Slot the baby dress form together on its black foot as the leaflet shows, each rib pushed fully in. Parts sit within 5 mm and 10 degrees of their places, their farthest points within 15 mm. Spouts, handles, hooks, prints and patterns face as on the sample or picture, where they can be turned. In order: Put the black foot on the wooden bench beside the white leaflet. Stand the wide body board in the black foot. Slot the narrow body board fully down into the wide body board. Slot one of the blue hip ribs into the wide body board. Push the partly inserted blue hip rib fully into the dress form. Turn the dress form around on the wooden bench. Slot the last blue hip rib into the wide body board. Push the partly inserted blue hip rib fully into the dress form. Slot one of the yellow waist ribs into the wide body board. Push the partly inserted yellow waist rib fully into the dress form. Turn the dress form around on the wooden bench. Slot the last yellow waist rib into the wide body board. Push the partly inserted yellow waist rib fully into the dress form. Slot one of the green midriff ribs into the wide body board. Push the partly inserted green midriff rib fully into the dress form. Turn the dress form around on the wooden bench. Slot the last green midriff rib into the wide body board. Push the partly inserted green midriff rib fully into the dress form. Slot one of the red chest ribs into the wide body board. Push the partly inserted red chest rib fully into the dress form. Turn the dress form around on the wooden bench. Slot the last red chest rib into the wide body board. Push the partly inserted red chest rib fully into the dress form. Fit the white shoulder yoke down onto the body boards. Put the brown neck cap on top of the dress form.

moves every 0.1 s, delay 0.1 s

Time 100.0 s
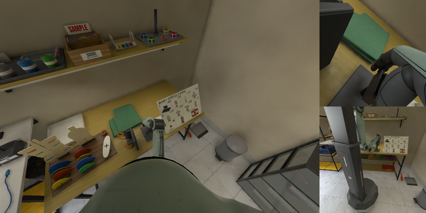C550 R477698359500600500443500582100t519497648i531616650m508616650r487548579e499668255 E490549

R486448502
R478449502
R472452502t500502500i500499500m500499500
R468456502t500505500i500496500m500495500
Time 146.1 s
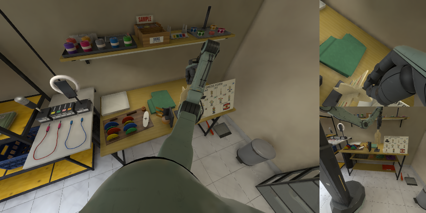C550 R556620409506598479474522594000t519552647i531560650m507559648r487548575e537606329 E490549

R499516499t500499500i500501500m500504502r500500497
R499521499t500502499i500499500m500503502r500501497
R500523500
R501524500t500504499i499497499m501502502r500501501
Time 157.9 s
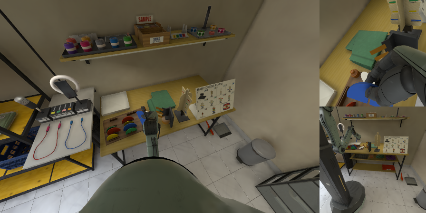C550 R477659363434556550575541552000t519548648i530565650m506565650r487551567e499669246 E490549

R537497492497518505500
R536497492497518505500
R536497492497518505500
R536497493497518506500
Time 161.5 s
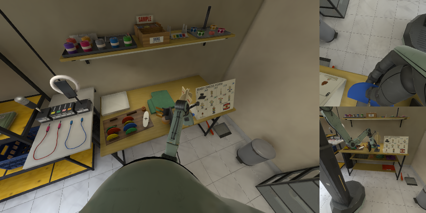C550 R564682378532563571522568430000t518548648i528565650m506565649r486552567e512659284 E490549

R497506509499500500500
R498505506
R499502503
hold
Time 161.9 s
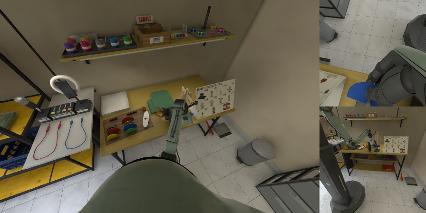C550 R563683380532564570522567429000t518548648i528565650m506565650r486552567e511658286 E490549

hold
R500502503
R499503505501500501500
R499504506
R499505506502500501500
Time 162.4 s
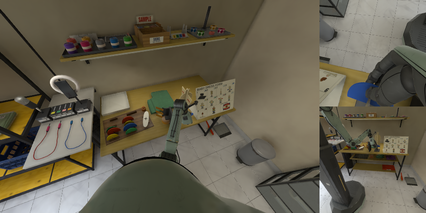C549 R563684382531564571521568430000t518548648i528565650m506565649r486552567e512658286 E490549

R499506505508500503500
R500507503514500505500
R501506500516500505500
R501506498517500505500
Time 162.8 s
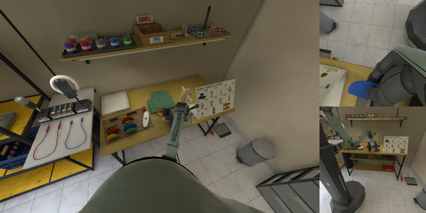C550 R563686382528553580516580442000t517547648i528564649m506565650r486552567e511661279 E490549

R501507498518500505500
R500508499517499505500i499484493
R500509500517499505500
R500509500517500505500
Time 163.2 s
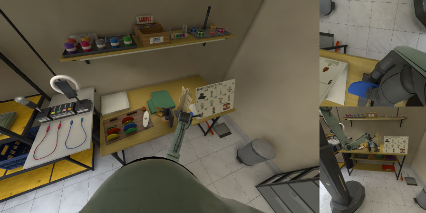C549 R563688382524533591510593464000t517547648i530563649m506565649r486552567e509666266 E490549

R499510501517500505500
R499510502517500505500
R499510503517500505500
R499511504516500504500
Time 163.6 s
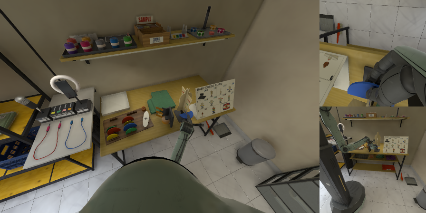C549 R563690382523510597502599489000t516547648i531563649m506565649r486552567e506668256 E490549

R500511503510500502500t506532486i496486494
R500508500
R500503497497499499500
R501497496494500499500t508533485i497485493
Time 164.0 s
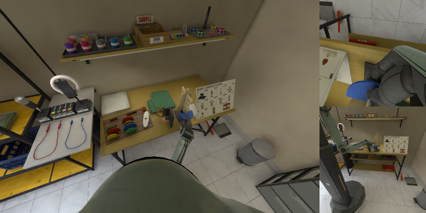C549 R563693382523503597501600497000t515547648i530564650m506565650r486552567e505668253 E490549

R502496497496500499500
hold
hold
R500499499
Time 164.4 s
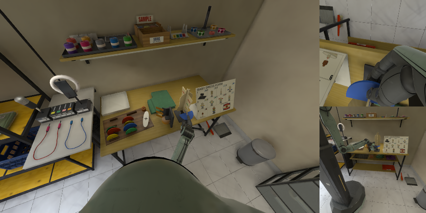C550 R563692381523506597502600493000t516547648i530564649m506565650r486552567e505668254 E490549

hold
R500499500499500501500t509532486m500484491
R499498501497501501500
R499497502497501501500
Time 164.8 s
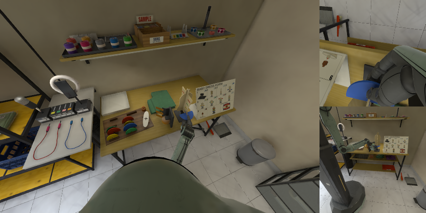C550 R563691381523509597501600491000t516547648i530564649m506565650r486552567e505668254 E490549

R499497503497500502500
R500497503497500502500
R500497504497500502500
R499498504497500502500
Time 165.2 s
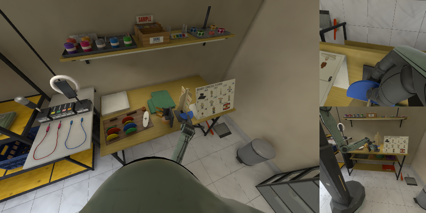C550 R563691382523514596498599486000t516547648i530564650m505565650r486552567e507667257 E490549

R499497504497501502500
R499497504497501501500t510532485i497484492
R499498504498500501500
R499501505502500502500
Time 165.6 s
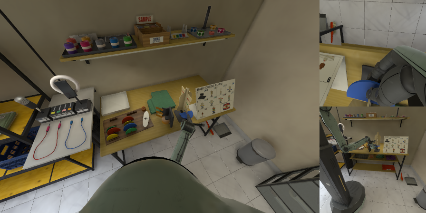C549 R563690383524518595495598482000t517547648i529564649m505565649r486552567e508667260 E490549

R499503506506500503500
R498503505508500503500
R498504504508500502500
R499508503505499501500
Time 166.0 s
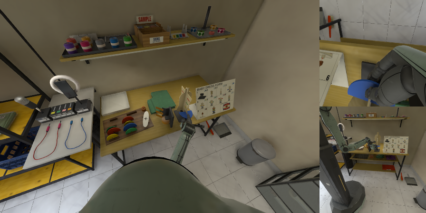C549 R562691384524510597492599492000t519547648i529565649m505564649r486552567e507667258 E490549

R499511502
R500505499
R500497496t505533485m501487493
R501495497
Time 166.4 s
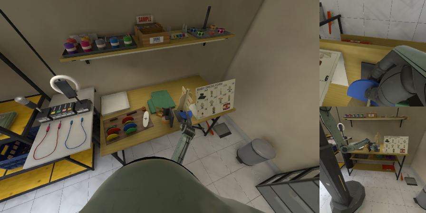C550 R562692383523508597491599494000t520547648i529565649m505564649r486552567e507667256 E490549

hold
hold
R500499499
hold
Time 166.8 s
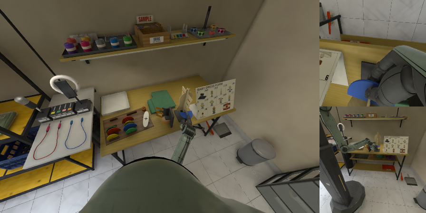C550 R562692384523508597491599493000t519547648i529565649m506564649r486552567e507667256 E490549

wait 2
Rt502520493i499489496m501491496
Rt500503499i500498499m500498499
Rt500499500i500501500m500501500
hold
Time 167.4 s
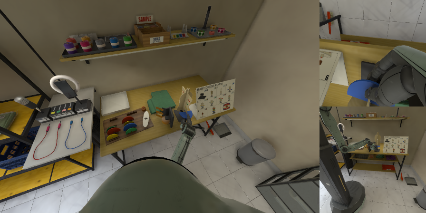C550 R562692384523508597491599493001t519546649i530566649m506565650r486552567e507667256 E490549

Rt500500499i499501500
Rt500499500m500500499
Rt500496500i499504500m499503500
Rt500494500i501506500m500506500r500498505
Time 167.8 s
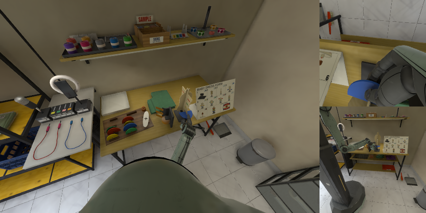C550 R562692383523508597491599494005t519544648i529568650m506567649r486552567e507667256 E490549

Rt500496500m502507500r500498506
Ri502502500m502504500r500499506
R501501496m502501500r500499507
R503501488r500499506
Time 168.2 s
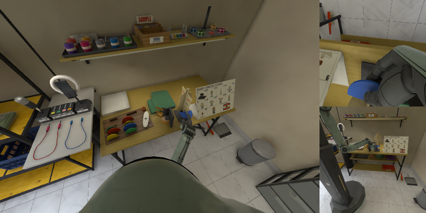C550 R563692383523508597491599494014t519540648i531573650m507573649r487550575e507668256 E490549

R505501483500498500500r500498505
R506501485501493499500
R506501490501489499500
R505501493501488499500
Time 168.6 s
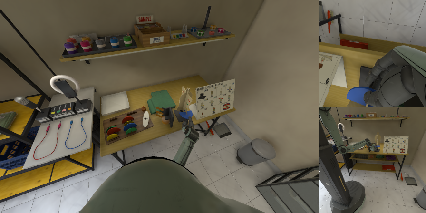C550 R565692377511507599493600494014t519539649i531572650m508573649r487548579e506668253 E490549

R505500494502488499500
R504500493502489499500
R504499493501489499500
R504500494501488498500
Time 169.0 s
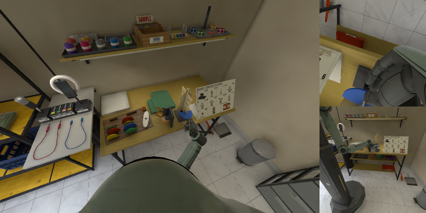C550 R565692374496505600495600495014t519540649i531572650m508573649r487548579e509668254 E490549

R505500494502488498500
R505501494501488499500
R504501494501489499500t500502500i500498500m500498500
R504500495501491499500t500505500i500496500m500496500
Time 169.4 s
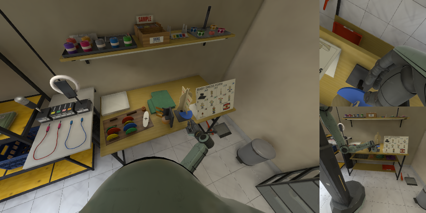C550 R567692371478503598498600497013t519540649i531572650m508572649r487548579e513667256 E490549

R502500497501493499500m500496500
R501500499t500504500i500496500m500496500
R499500502t500504500i500496500m500496500
R497500509t500504500i500496500m500496500
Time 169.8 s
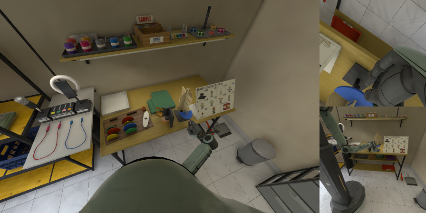C550 R567692370472502596499600497003t519545649i531567650m508567650r487548579e515666257 E490549

R495499518499500500500t500504500i500495500m500496500
R492497527497500499500i500497500m500499500
R491495533497500499500t501506498i499497499m500497499r500500499
R490497534r500501497
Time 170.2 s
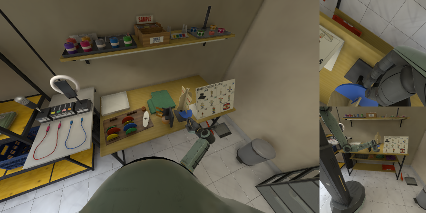C549 R564691381472505596500600495000t519548649i531563650m508564649r487548579e518665263 E490549

R491500529
R494501517
R498502500r500500499
R505504481501500500500
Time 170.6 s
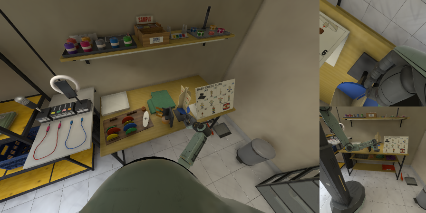C549 R562691387472505596500600495000t519550648i530563649m508563649r487549577e519664267 E490549

R509505471502500501500t501505499
R506502479502500501500t501506498i500498499m500498499r500500499
R503499492t501506498i500497499
Rt501507498m500497499r500500499
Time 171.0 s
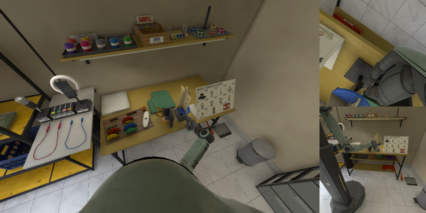C549 R564692379472503596499600497000t520551648i531563649m508563649r487549576e517665262 E490549

Rt501508498i499496499r500500499
Rt501509497m499496498
Rt500504499i499498499m500498499r500500497
Rt500501500i500499500m500499500r500500497
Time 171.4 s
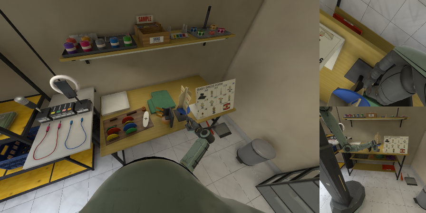C550 R565692379472503596499600497000t519552648i531563650m508563649r487549574e517665262 E490549

Rr500501498
hold
R499500500i499498499
Rm500498499r500500501
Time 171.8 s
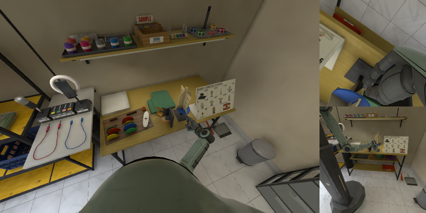C550 R564692379472503596499600497000t519550648i531563650m508563650r487550572e517665261 E490549

hold
hold
R500500499i500498500
R502495493500500499500
R505489485501499498500
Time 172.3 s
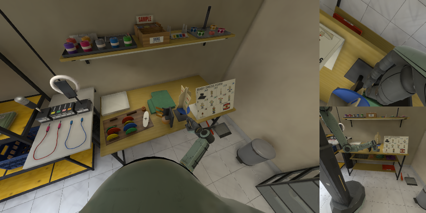C550 R564692378472503596499600497000t519550648i531563650m508563650r487550573e517665261 E490549

R507482484502495494500t500503499
R508475487504491489500
R507472495505489486500
R505473502505488484500
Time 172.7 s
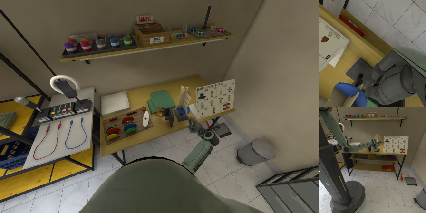C549 R567683372464503593511599501000t519550648i531562650m508563650r487550573e518665260 E490549

R503473507506487484500
R503474508506487484500
R503475509506488483500t500494501i501507501m500507501r500500501
R502475510506488483500t500473503i503526503m501527503r500499504
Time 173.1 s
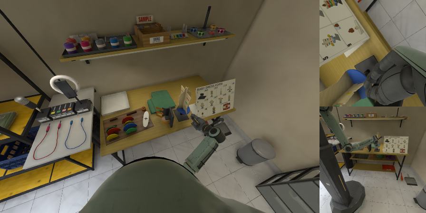C550 R568671374448506585534593514000t519550648i531562650m508563649r487550573e523663264 E490549

R501475511506487484500t500459502i502543501m501540502r500499506
R502474512506487484500t501462500i499539499m500539499r500499505
R502475512506488484500t500474497r500500503
R501475512506488484500i498509498
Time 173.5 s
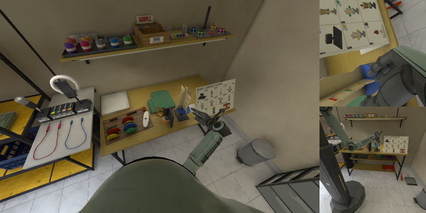C550 R568661379435514574552580530075t520510651i532605651m509605651r487548579e529660270 E490549

R500475512506488484500i499503499
R500475513506488484500
R500476513505488484500t500499500
R500476513505487484500
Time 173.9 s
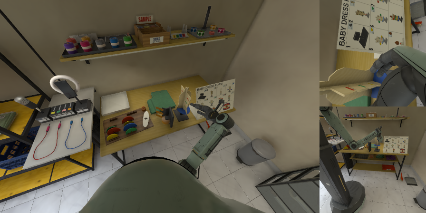C550 R568650384427526563562562547089t519502648i531610650m509610650r487549580e535656277 E490549

R500477513506487484500
R499477514506487484500
R498477514506488484500
R497478514506488484500
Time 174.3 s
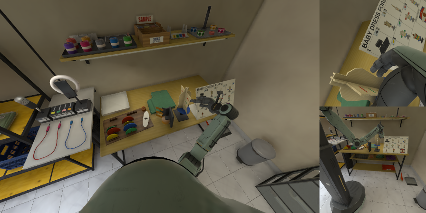C550 R568641389423540551564541565090t519501648i531611650m509610650r487549580e540650285 E490549

R497479514505487484500
R497480514505487484500
R496482515505487485500
R494485515505487485500
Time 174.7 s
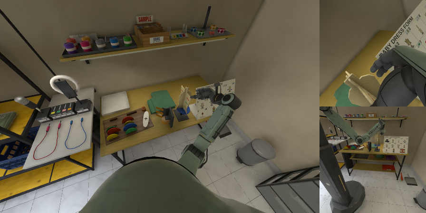C550 R566632396426556538556518581090t519501648i531611650m509610650r487549580e544643293 E490549

R493487516505486485500
R492489516505486485500
R491490516504486485500
R491492515504486485500
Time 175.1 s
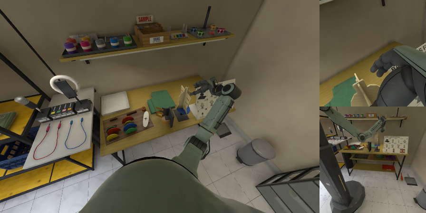C550 R563628402433568528541503591090t519501648i531611650m509610650r487549580e547635301 E490549

R490493513504485485500
R489495512503485485500
R490495511503485485500
R490495509503485486500
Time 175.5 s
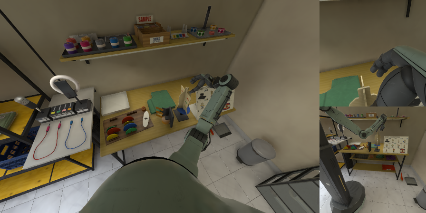C550 R560626407445582518518491598090t519501648i531611650m509610650r487549580e547628308 E490549

R491496507502484486500
R491496505502484486500
R492496504502484487500
R493497503502483487500
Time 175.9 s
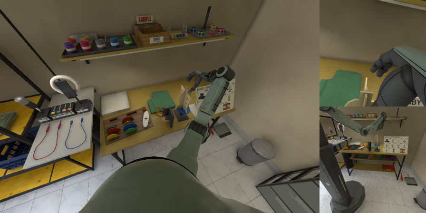C550 R556624409460591509491486599090t519501648i531611650m509610650r487549580e546622314 E490549

R494498502501483487500
R495499501501484487500
R495500500501483487500
R495501500500483487500
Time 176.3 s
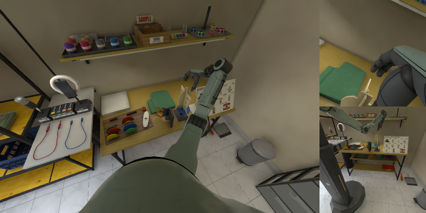C550 R555624410478597503464489593090t519501648i531611650m509610650r487549580e545616319 E490549

R496504500500484488500
R496506500501484489500
R497510499500487491500
R499512499500491493500
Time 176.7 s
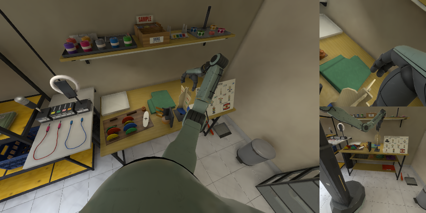C550 R554627410496600500439498579090t519501648i531611650m509610650r487549580e543612323 E490549

R500510499500495496500
R499504499500498499500
hold
hold
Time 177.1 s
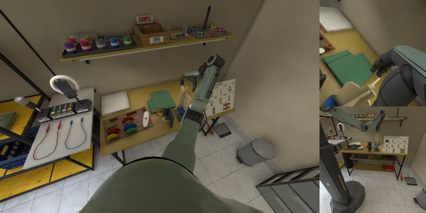C550 R554630409500600500435500576090t519501648i531611650m509610650r487549580e542613323 E490549

hold
hold
R500500501
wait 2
R498510503
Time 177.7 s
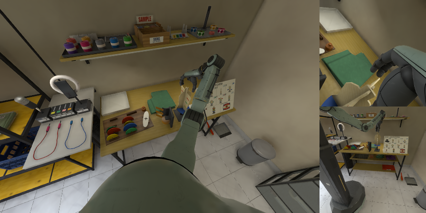C550 R554630410500600500436500576090t519501648i531611650m509610650r487549580e542613323 E490549

R497520505
R498527504
R499528503500500499500
R500525501
